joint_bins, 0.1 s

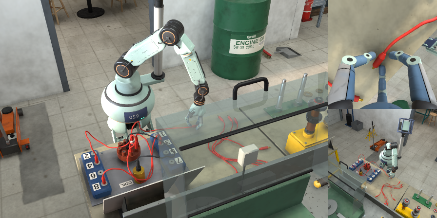R joints -46 38 117 -26 28 -115, 282 285 16, 2 -14 -99, -100 -8 -1, 35, tips 0 -26 146, 22 13 147, -22 12 145. Torso joints 282. Base. Camera 1617 -423 1280, -74 29 -60, 38 92 -3

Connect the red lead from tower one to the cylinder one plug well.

128 128 128 128 128 128 57 128 131 128 125 127 128 130 127 129 128 128 128 128
